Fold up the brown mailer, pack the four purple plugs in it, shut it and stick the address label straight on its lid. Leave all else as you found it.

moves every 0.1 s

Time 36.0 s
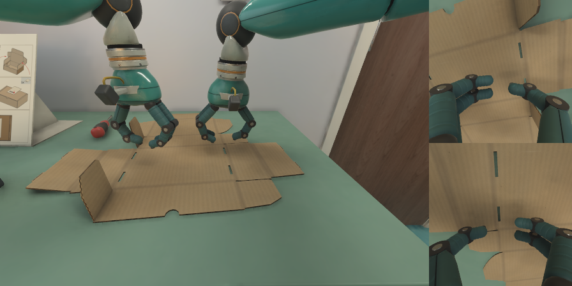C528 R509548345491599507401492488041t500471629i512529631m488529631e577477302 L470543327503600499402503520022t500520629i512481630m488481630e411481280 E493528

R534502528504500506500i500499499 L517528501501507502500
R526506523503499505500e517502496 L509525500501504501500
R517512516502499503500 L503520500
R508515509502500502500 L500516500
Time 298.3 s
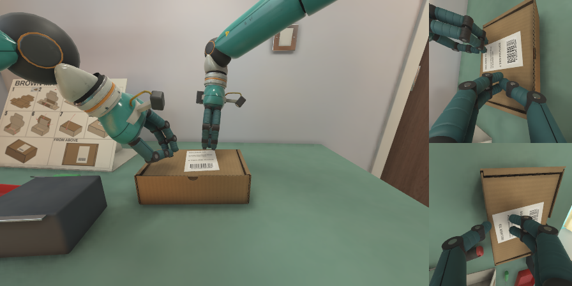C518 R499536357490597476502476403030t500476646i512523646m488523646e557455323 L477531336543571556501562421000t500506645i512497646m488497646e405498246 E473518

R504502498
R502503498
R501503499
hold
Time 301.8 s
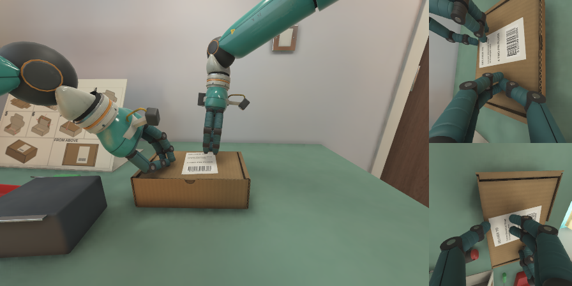C518 R500537352489597477500477403032t500474646i512523646m488523646e561453323 L474537337544570556500562422000t500505644i512497646m488497647e405501244 E473518

R500503496
Rt500505499
hold
Rt500506499
Rt500506499
R500502497t500507499
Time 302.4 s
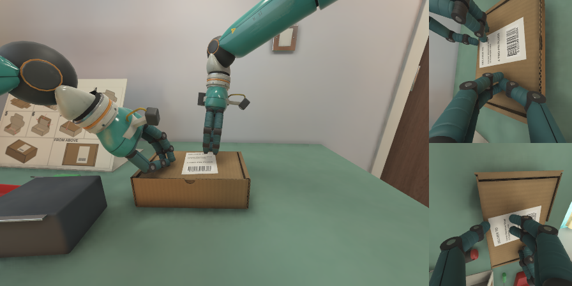C518 R500537352489597477500477403032t500473646i512523646m488523646e561452323 L474537337544570556500562422000t500505644i512497646m488497647e405501244 E473518

R500501497
R500501497499501500500t500507499
R499500497 L500505501
R499500496
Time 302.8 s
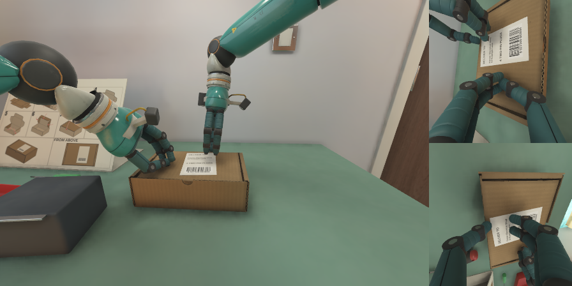C518 R500537351489597477499477403030t500476646i512523646m488523646e562452323 L474537337544570556500562422000t500506644i512497646m488498647e404501244 E473518

R499500496
R499501496
R499501496
hold
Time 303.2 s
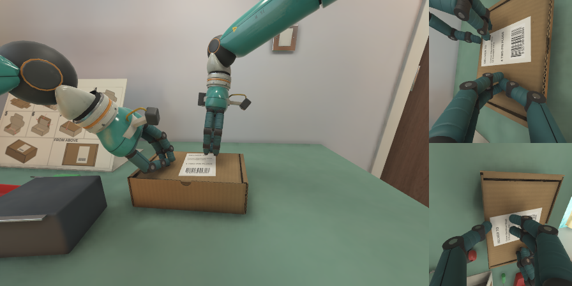C518 R500537350489597477499477403029t500477646i512523646m488523646e562451322 L474537337544570556500562422000t500506644i512497646m488498647e404501244 E473518

hold
Rt500504498
hold
R498500499499500500500
R499498499499503500500
R500497499499505500500t500504499
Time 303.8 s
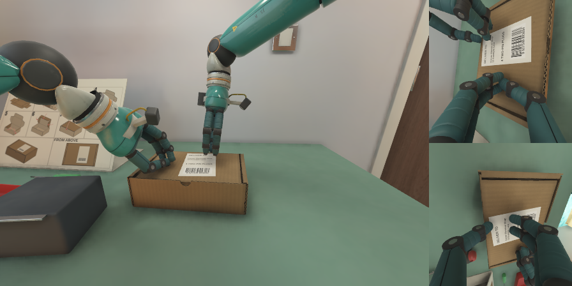C518 R500537349489597476497476403027t500478644i512523646m488523646e562451322 L474537337544570556500562422000t500506644i512497646m488498647e405501244 E473518

R501497500500505500500t500499500
R501498500500504500500t500497501
R501500499t500496501
R501501498
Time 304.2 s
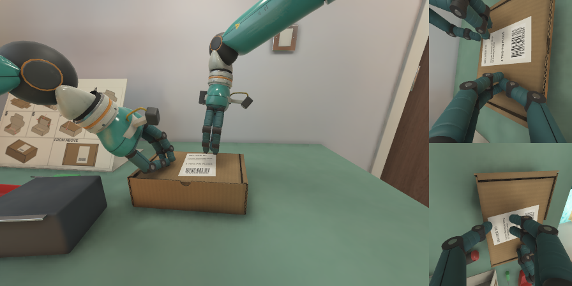C518 R500536348488597477492476403029t500477645i512523646m488523646e564450322 L474537337544570556500562422000t500506644i512497646m488498647e405501244 E473518

R500502499
R500502500
R500502500
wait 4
R500501501
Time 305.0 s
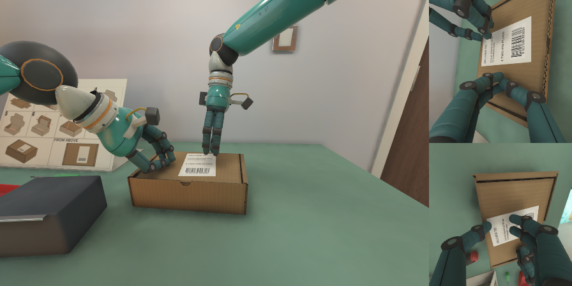C518 R500536348488597477492476403030t500476645i512523646m488523646e564450322 L474537337544570556500562422000t500506644i512497646m488498647e405501244 E473518

R500502501
hold
hold
hold
R499501500
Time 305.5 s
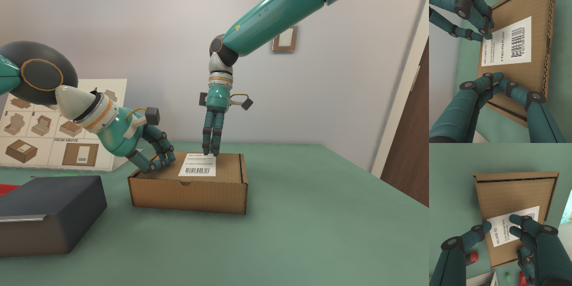C518 R500537348488597477492476403030t500476645i512523646m488523646e564451322 L474537337544570556500562422000t500506644i512497646m488498647e405501244 E473518

R499501499
R500501498e499496499
R500501498
R500501497
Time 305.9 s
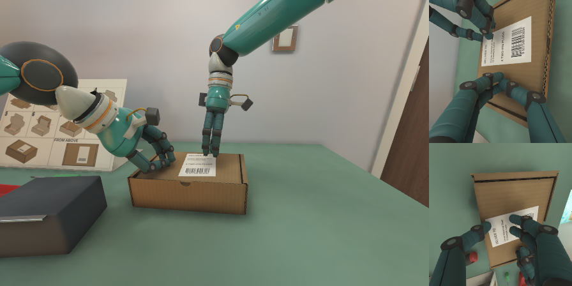C518 R500537347488597477492476403031t500475645i512523646m488523646e564450322 L474537337544570556500562422000t500506644i512497646m488498647e405501244 E473518

R500501497
Rt500502500
hold
Rt500503500
Rt500504500
R500501499
R499498501t500505500
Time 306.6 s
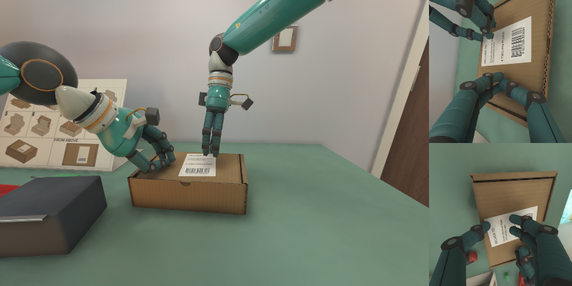C518 R500536347488597477492476403032t500474646i512523646m488523646e564449322 L474537337544570556500562422000t500506644i512497646m488498647e405501244 E473518

R499493503500500499500
R497489505502500498500t500503499
R495488505503500498500t500499499
R492487504503499497500t500498500
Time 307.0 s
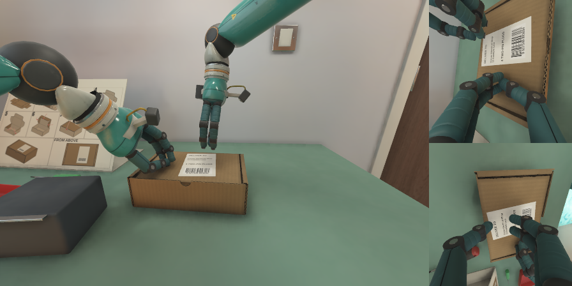C518 R499532349490598480491479403028t500478645i512523646m488523646e562447321 L474537337544570556500562422000t500506644i512497646m488498647e405501244 E473518

R492487504504499496500
R495492502
hold
hold
hold
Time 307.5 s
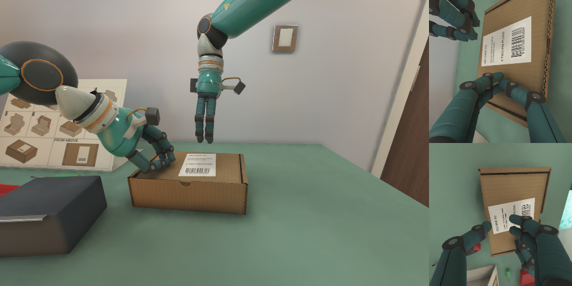C518 R497529349493598483492483402030t500476646i512523646m488523646e559444321 L474537337544570556500562422000t500506644i512497646m488498647e405501244 E473518

Rt500499500i500501500
Rt500492502i500508502m500507502
Rt500480504i500523504m500523504
Rt500461503i500535503m500536503
Rt500458498i500542498m500543498
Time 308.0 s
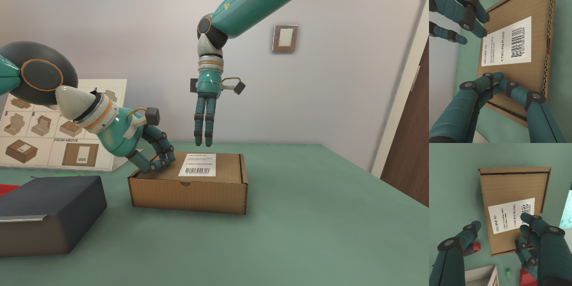C518 R497529349493598483492483402085t500448651i512550651m488550651e559444321 L474537337544570556500562422000t500506644i512497646m488498647e405501244 E473518

Rt500468495i500531496
Rm500517496
Rt500494498
hold
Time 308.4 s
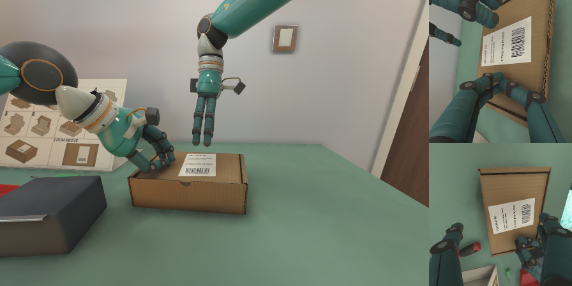C518 R497529349493598483492483402126t500425646i512574647m488573647e559444321 L474537337544570556500562422000t500506644i512497646m488498647e405501244 E473518

Rt500505500i500496500m500497500
R499501501t500513500i500488500m500488500 L500506500
R499502501 L500507500
R499503501500499499500t500510499i500490499m500490499 L500508500
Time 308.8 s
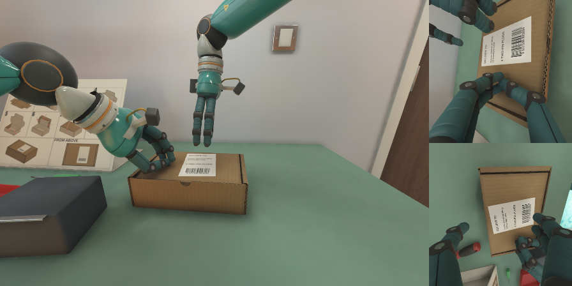C518 R497529349494598483492483402108t500437646i512562647m488562647e559445321 L474537337544570556500563422000t500505644i512497646m488498647e405501244 E473518

R498504501501499499500t500507499i500490499m500490499 L500509500
R498504501501499499500t500506500i500489500m500489500
R499503501t500505500i500488500m500488500
R499503501500499500500t500506500i500488497m500488497
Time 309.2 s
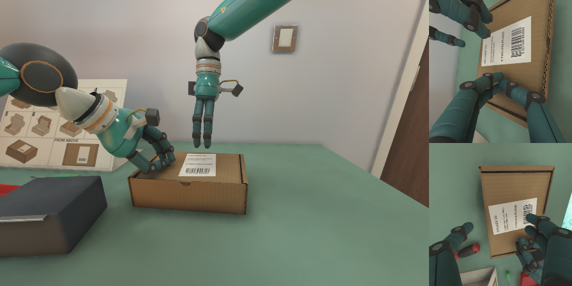C518 R496530349495599484493484402088t500444645i512549647m488549647e558445321 L474537337544570556500563422000t500505644i512497646m488497647e405501244 E473518

R498503501500499500500t500507500i500488493m500488493
R498503501501499499500t500508500i500487487m500487487
R499503501t500509498i500488487m500488487
R499503501500499500500t500509495i500490491m500490491
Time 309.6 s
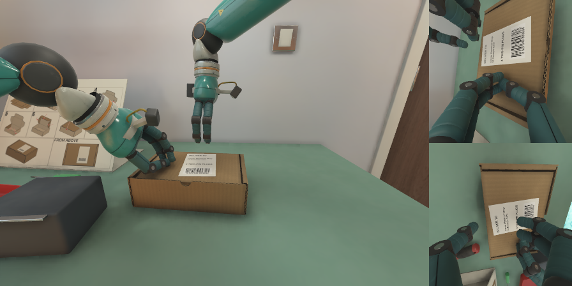C518 R496531349496599485494485401060t500454644i512532633m488532633e557446321 L474537337544570556500563422000t500505644i512497646m488497647e405501244 E473518

R498503501500499500500t500509491i500497496m500497496
R498502501t500511488i500497499m500497499
R498502501500499499500t500511489
R499503501t500507497i500498499
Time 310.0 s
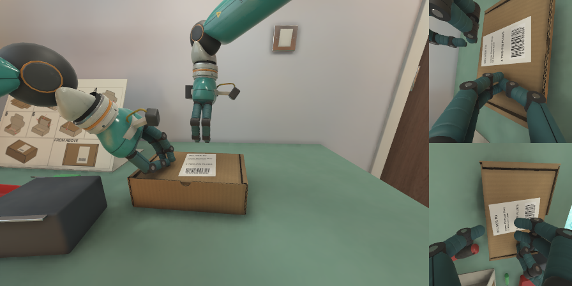C518 R495532349497599485495485401043t500468631i512528631m488528631e555446321 L474537337544570556500563422000t500505644i512497646m488497647e405501244 E473518

R499503501501499500500t500496504i500498499m500498499
R498503501501499500500t500496502i500500499m500500499
R498503501t500501496i500501500m500501500
R499503501500499499500t500505495m500501501
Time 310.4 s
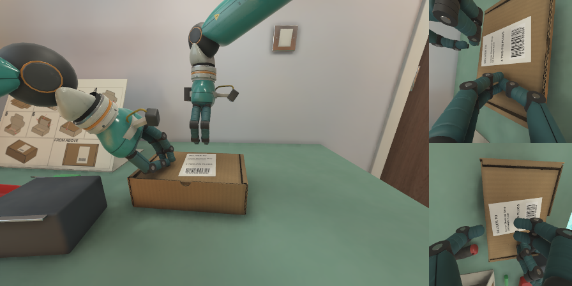C518 R494534349497599486497486401044t500467632i512528630m488528630e555447321 L474537337544570556500563422000t500505644i512497646m488497647e405501244 E473518

R499503501t500505497i500500501
R498503501501499499500t500500499i500499500m500498500
R498503501t500501499i500500501m500500499
R498503501500499500500
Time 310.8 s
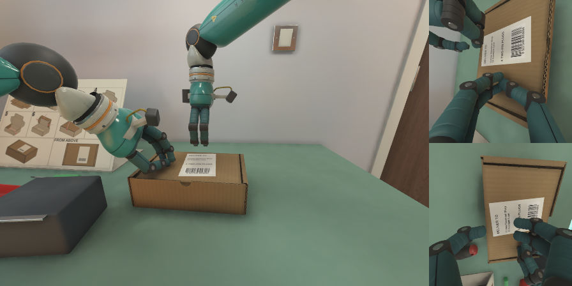C518 R494535349499599487498487401041t500470629i512528631m488528630e553447321 L474537337544570556500563422000t500505644i512497646m488497647e405501244 E473518

R499503501500499500500m500501500
R499503501t500501500
R499503501501499499500i500500499
R499504501
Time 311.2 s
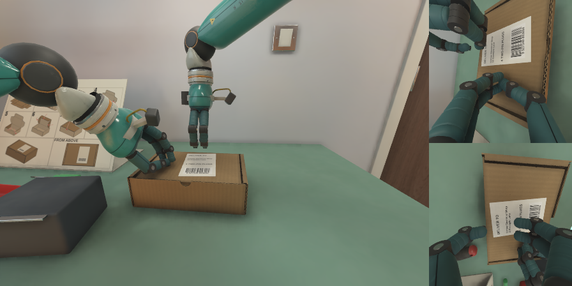C518 R493536350500599488499488401041t500471629i512528631m488528630e552448321 L474537337544570556500563422000t500505644i512497646m488497647e405501244 E473518

R498505500
R499507500501499500500
R500509500
R500510500
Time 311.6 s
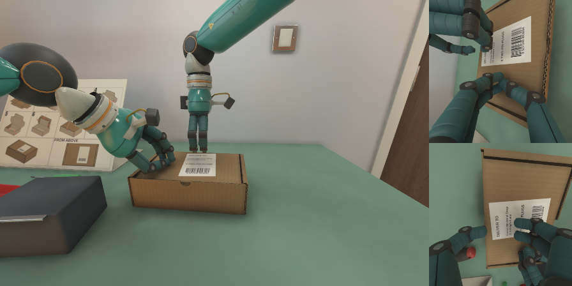C518 R493539349500599489500489401041t500471629i512528630m488528631e552449321 L474537337544570556500563422000t500505644i512497646m488497647e405501244 E473518

R500511501501500500500
R500510501
R500508500
hold
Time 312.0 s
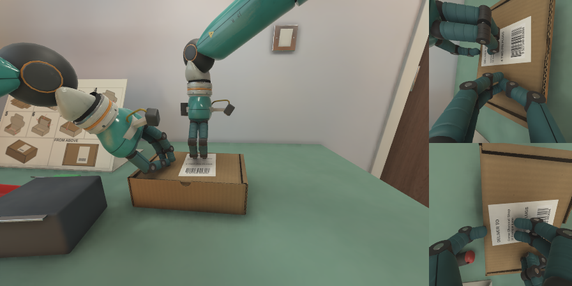C518 R493542349500599490500490401040t500471629i512528630m488528631e551451322 L474537337544570556500563422000t500505644i512497646m488497647e405501244 E473518

R500502501
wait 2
R500501499499500500500t500500501
R500501497498500500500
R500502496
R500502495498500499500
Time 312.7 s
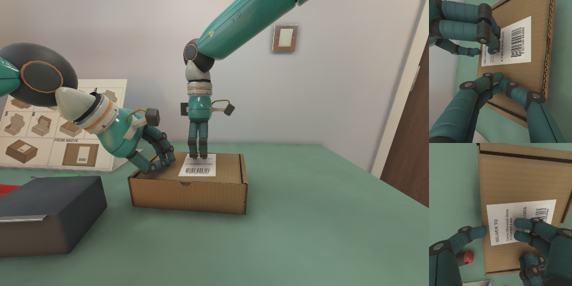C518 R493542348500599489500489401041t500470629i512528630m488528631e551451322 L474537337544570556500563422000t500505644i512497646m488497647e405501244 E473518

R500502494497500499500
R499503494
hold
Rt500501501
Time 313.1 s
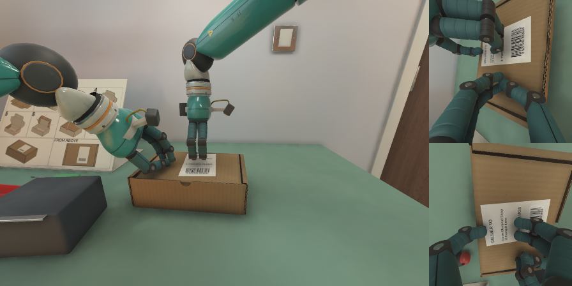C518 R493542346500599487500487401041t500471629i512528630m488528631e551450322 L474537337544570556500563422000t500505644i512497646m488497647e405501244 E473518

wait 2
R500501501500500500500
R500499503502500500500
R500498505503500500500
R500499507504500500500
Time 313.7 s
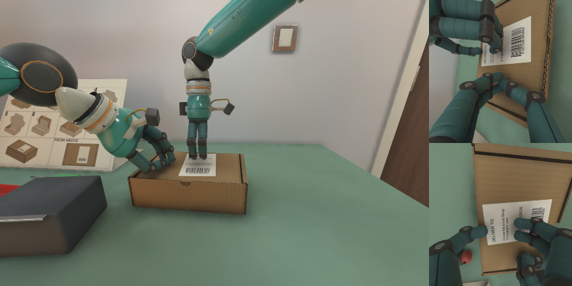C518 R493541347500599490500490401040t500471630i512528630m488528631e551449322 L474537337544570556500563422000t500505644i512497646m488497647e405501244 E473518

R500501506504500500500
R500502504504500500500t500499499
R500504503504500500500
R500505502503500500500
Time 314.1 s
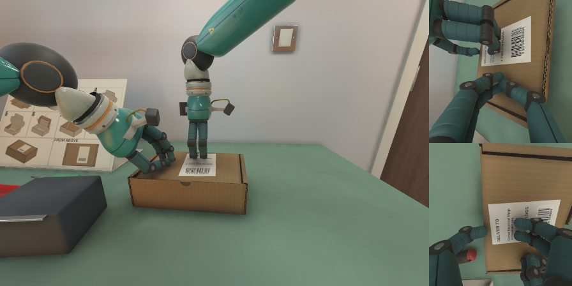C518 R493542349500600496500496400040t500471629i512528630m488528631e551448321 L474537337544570556500563422000t500505644i512497646m488497647e405501244 E473518

R500504500
R500501498
R500501497
R500501497
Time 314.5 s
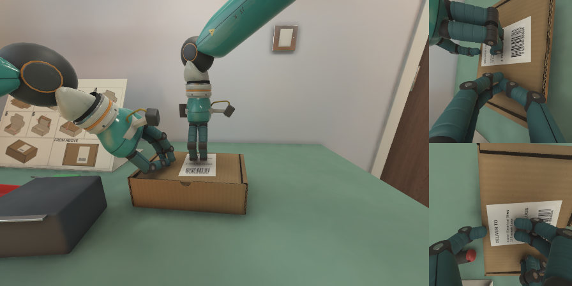C518 R493543348500600498500498400041t500470629i512528630m488528631e551448321 L474537337544570556500563422000t500505644i512497646m488497647e405501244 E473518

R500501497t500501501
R500502497
R500502497
R500502497
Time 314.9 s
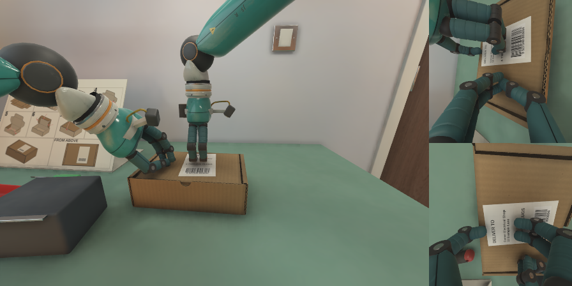C518 R493542347500600498500498400042t500470630i512528630m488528631e552447321 L474537337544570556500563422000t500505644i512497646m488497647e405501244 E473518

hold
hold
R500501498496500500500
R500499497492500500500t500504499
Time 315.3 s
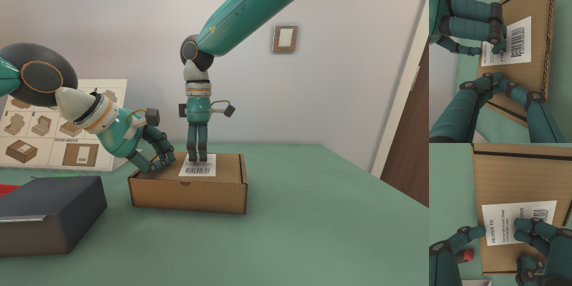C518 R493542347500600496500496400043t500468630i512528630m488528631e552447321 L474537337544570556500563422000t500505644i512497646m488497647e405501244 E473518

R500498498491500500500
R500497498490500500500
R500495500490500500500t500501499
R499494500490500500500t500499500
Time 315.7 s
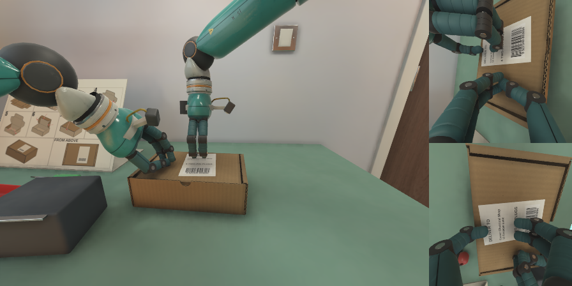C518 R493541346500599484500484401039t500472629i512528630m488528631e552451322 L474537337544570556500563422000t500505644i512497646m488497647e405501244 E473518

R499494500490500500500
R499494501490500501500
R500497501493500500500
hold
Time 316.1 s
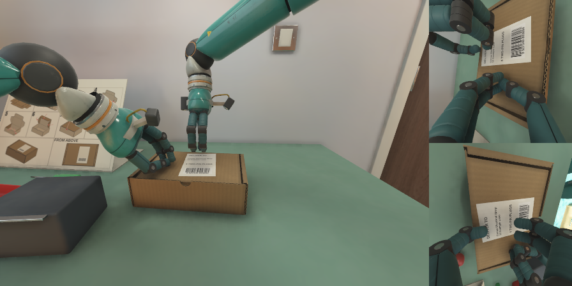C518 R493538345500595469500469405040t500472629i512528630m488528631e550455322 L474537337544570556500563422000t500505644i512497646m488497647e405501244 E473518

hold
hold
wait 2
R500502501
hold
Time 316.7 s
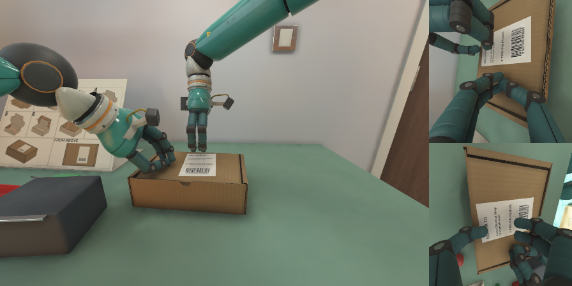C518 R493538345500595469500469405040t500472629i512528630m488528631e549455322 L474537337544570556500563422000t500505644i512497646m488497647e405501244 E473518

hold
hold
R503501503505500500500t500508500i500492500m500492500 L499502499t500497499i500505498m500506498
R506502504511500500500t500512500i500488500m500488500e510482498 L497497498498501500500
R507501504513500500500i500488500m500488500 L495494496499502500500
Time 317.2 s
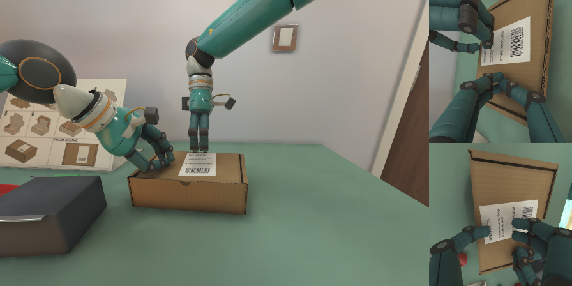C518 R494538346500597477500477403028t500478629i512522630m488523631e551451322 L474536336544571555499562421000t500505645i512498646m488498647e404500244 E473518

R507501503513500500500t500507500i500495500m500495500 L492493493500504499500t500498499i500501499m500501498
R506501504513500500500i500496500m500495500 L490498492500505499500
R506503504512500500500t500498499i500497499m500496499 L490503492500504500500t500497499i500502499m500502499
R507505504510500500500t500498500i500497500m500497500 L492506494499503500500t500494497i500505497m500505497
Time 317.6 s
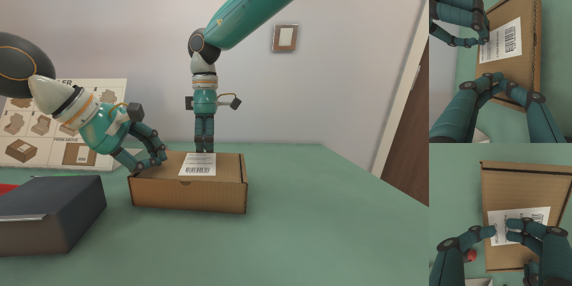C518 R497539348500600496500496400014t500484629i512515630m488515631e556444321 L470535333547571553495562422000t500505644i512497646m488497646e400499241 E473518

R507506503507500500500t500501499i500498499m500497499 L495507496t500493497i500506497m500506497
R507508502504500499500t500509496i500493497m500493497 L498508498500501500500m500506497
R505509502t500502500i500499500m500499500 L499509499t500499499i500502499m500501499
R503509501500500500500i500501501m500502501 Lt500501500i500503500m500504500
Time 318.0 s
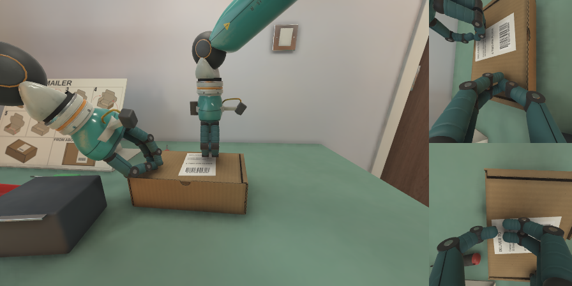C518 R499542350500600503500503400006t500488627i512511628m488510629e557443320 L469537332549570552493562422000t500504644i512498646m488497646e400500239 E473518

R501509499 Lt500500501m500504500
R500506492i500502501 L500507501t500498499i500505498m500506499
R500506484m500503502 Lt500497499
R501506479t500499502i500503502
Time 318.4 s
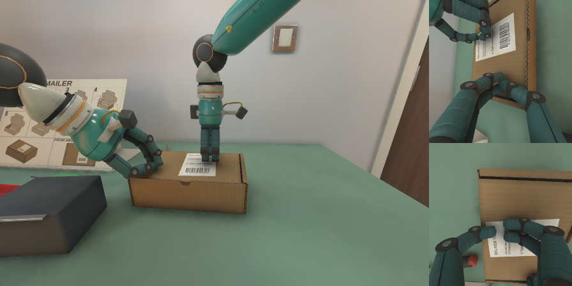C518 R499543347500600504500504400010t500485628i512512629m488512629e557443320 L469537332549570552493563422000t500505644i512498646m488498646e399501239 E473518

R501506478t500500502m500504502
R501506478
R501506478t500500502i500504503m500504503
R501506478m500504503
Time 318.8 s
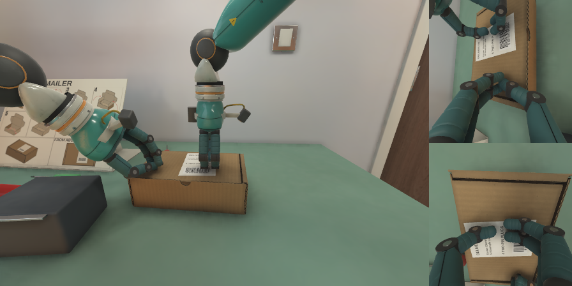C518 R499543338500600504500504400011t500485629i512513629m488513630e558440319 L469537332549570552493563422000t500505644i512498646m488498646e399500239 E473518

R501506478i500504503m500504503e502503501
R501507478t500500502i500504503m500504503
R500507480
R493507487i500505503m500504503 L500508500
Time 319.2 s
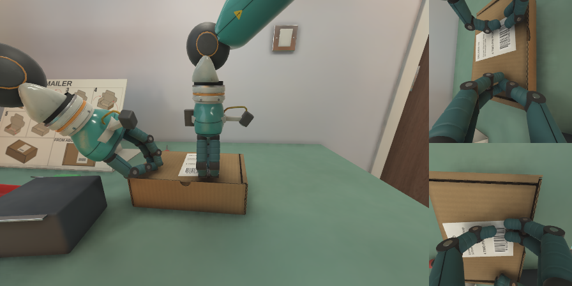C518 R499543329499600504500504400011t500485629i512513630m488513630e558439319 L468537332548570552493563422000t500505644i512498646m488498646e399501239 E473518

R486507494t500499502m500505503
R481506498
R479506500
R478506501
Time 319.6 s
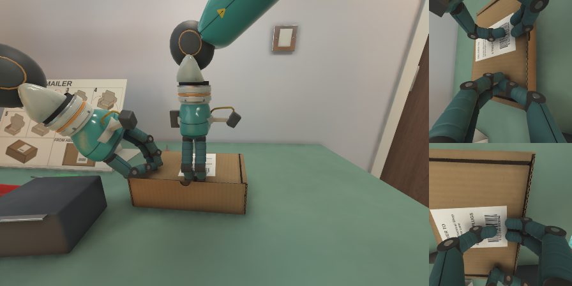C518 R492543328500600504500504400012t500486629i512515630m488515630e552441319 L468537332548570552493563423000t500505644i512498646m488498646e399501239 E473518

R480507502
R488506509t500497503
R495506517m500503503
R500506523t500497502m500501502
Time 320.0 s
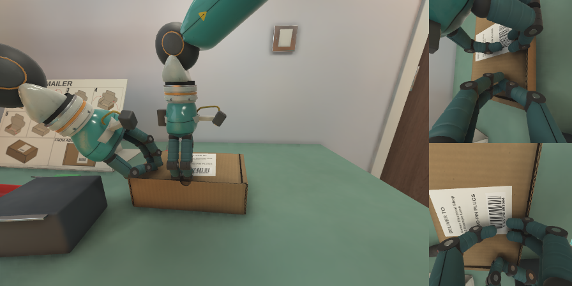C518 R486543331500600503500503400014t500486630i512517631m488517631e548443320 L468537332548570552493563423000t500505644i512498646m488497647e400501239 E473518

R502507524i500500502
R502507524i500499502m500499502
R502507524m500498501
R502507523t500501499i500498499m500498499
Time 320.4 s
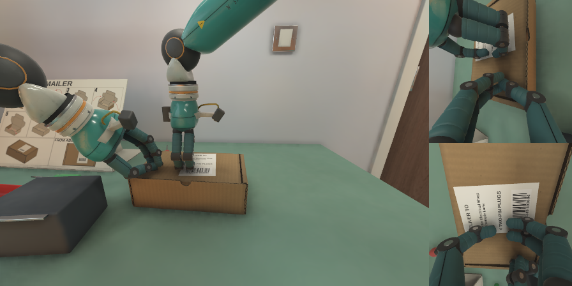C518 R486543340500600503500503400014t500485630i512516631m488516631e548446321 L468537332548570552493563423000t500505644i512498646m488497647e400501239 E473518

R502507523t500504497i500496498m500496498
R502506524t500506496i500495497m500495497
R503505522
R507504513
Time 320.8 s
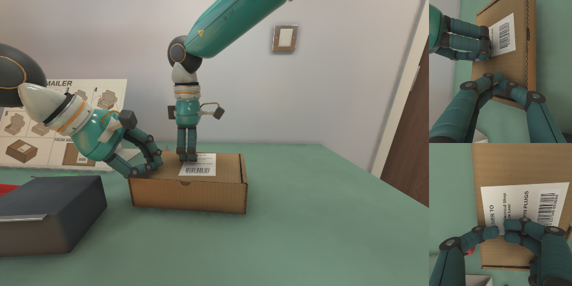C518 R487543349500600503500503400005t500490626i512512628m488512628e548450321 L469537332548570552493563422000t500505644i512498646m488498646e399501239 E473518

R513504505t500500501i500499501m500499501
R516504501t500498502i500500502m500501502
R516504499t500497502i500501502
R510504490t500496502i500502502m500502502
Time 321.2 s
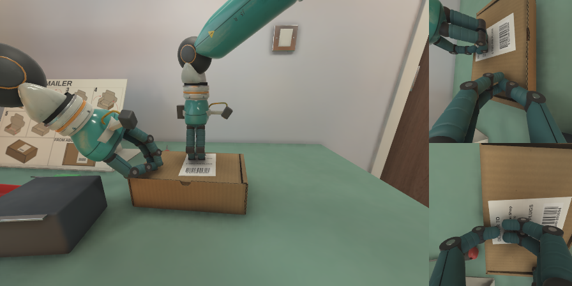C518 R492543349500600504500504400003t500490627i512510628m488510628e552449322 L469537332548570552493563422000t500505644i512498646m488498646e399501239 E473518

R505505481
R502505475i500503502m500503502e500489497
R501505473t500498502e498490497
R500505473
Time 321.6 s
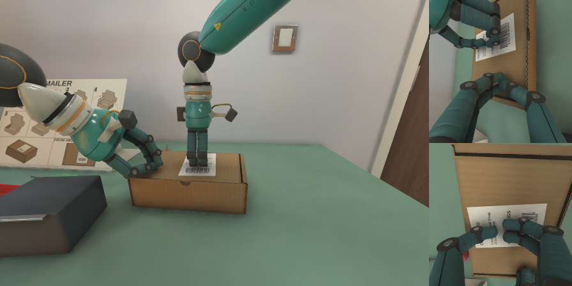C518 R493543340500600504500504400007t500487628i512511628m488511628e553444320 L469537332548570552493563422000t500505644i512498646m488498646e399501239 E473518

R501506474
R501506474
R501506475
R501506484
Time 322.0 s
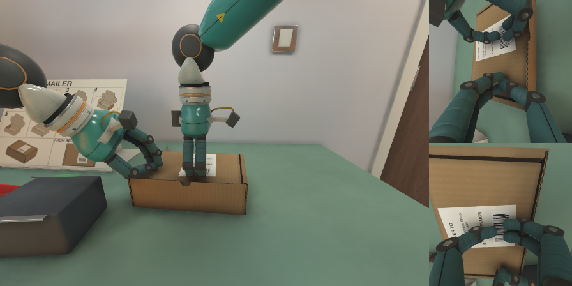C518 R493544331500600504500504400008t500486628i512511629m488511629e553441319 L469537332548570552493563422000t500505644i512498646m488498646e400501239 E473518

Ri500502502
R501505498
hold
R501503499 L500506500
R502494498 L499497501
